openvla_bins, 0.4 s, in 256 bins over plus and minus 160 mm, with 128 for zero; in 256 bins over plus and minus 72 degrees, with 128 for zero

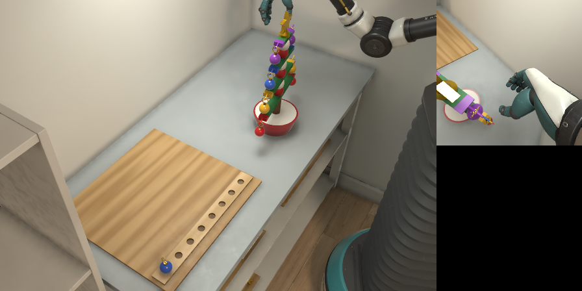R 189 -404 1451, 5 82 58, -94 -15 30, 49, tips 15 14 125, 21 79 126, 4 79 125, -13 79 122, -28 81 109. Base. Camera 1074, 0 -71 -70

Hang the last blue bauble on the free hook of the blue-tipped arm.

131 127 129 128 128 128 131 128 128 128 128 128 128 128 128 128 128 128 128 128 128 128 134 134 130
